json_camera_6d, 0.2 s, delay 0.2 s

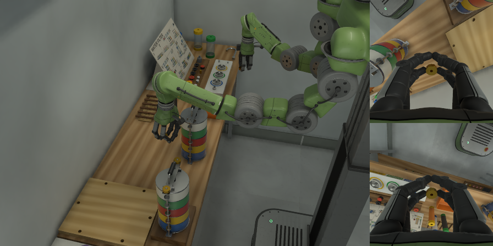R 315 -293 1971, 1 77 64, 6 63 -77, 0, tips 19 -6 146, 18 7 146, -18 19 147, -18 -18 146. L -68 54 1468, 0 78 63, -72 44 -54, 0, tips 18 7 146, 18 -6 146, -18 -17 146, -18 19 146. Base. Camera 1224, -1 -77 -63
{"right": {"position": [0.315, -0.293, 1.971], "rotation": [0.998, -0.048, 0.042, 0.063, 0.634, -0.770], "gripper": 0.000, "thumb": [0.019, -0.006, 0.146], "index": [0.018, 0.007, 0.146], "middle": [-0.018, 0.019, 0.147], "ring": [-0.018, -0.018, 0.146]}, "left": {"position": [-0.068, 0.054, 1.468], "rotation": [0.693, 0.454, -0.560, -0.721, 0.438, -0.537], "gripper": 0.000, "thumb": [0.018, 0.007, 0.146], "index": [0.018, -0.006, 0.146], "middle": [-0.018, -0.017, 0.146], "ring": [-0.018, 0.019, 0.146]}, "base": [0.000, 0.000, 0.000]}

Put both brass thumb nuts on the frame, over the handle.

{"right": {"position": [0.267, -0.266, 1.908], "rotation": [0.890, -0.298, 0.345, 0.455, 0.562, -0.690], "gripper": 0.000, "thumb": [0.019, -0.004, 0.145], "index": [0.018, 0.003, 0.144], "middle": [-0.018, 0.014, 0.145], "ring": [-0.018, -0.014, 0.145]}, "left": {"position": [-0.007, -0.006, 1.490], "rotation": [0.692, 0.456, -0.560, -0.722, 0.438, -0.536], "gripper": 0.000, "thumb": [0.018, 0.005, 0.145], "index": [0.018, -0.002, 0.145], "middle": [-0.018, -0.012, 0.145], "ring": [-0.018, 0.014, 0.145]}, "base": [0.000, 0.000, 0.000]}
